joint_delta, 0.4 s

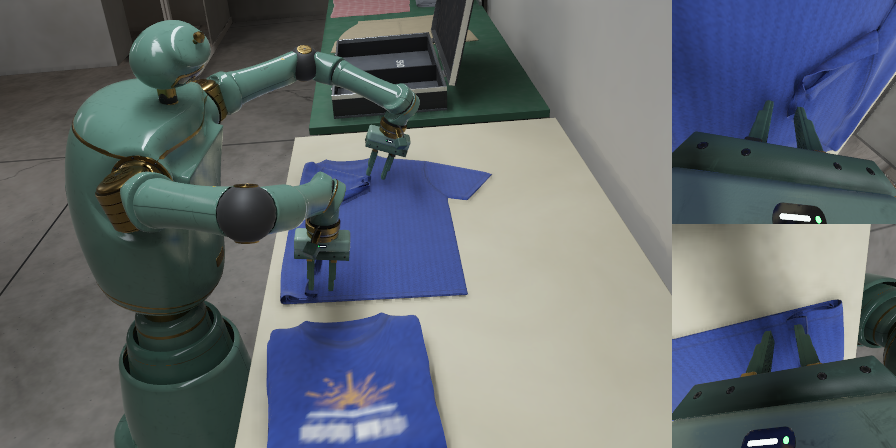R joints -62 145 62 118 123 -83 5, 422 -150 32, -13 -2 -99, -99 -9 13, 30. L joints 111 50 -115 80 145 -110 -23, 508 357 34, -36 -3 -93, -93 -9 36, 30. Torso joints 217. Base. Camera 660 -1313 864, -14 85 -50, 99 11 -9

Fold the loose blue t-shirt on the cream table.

R515502504491472509500502 L505516528519430550487502 B500500500
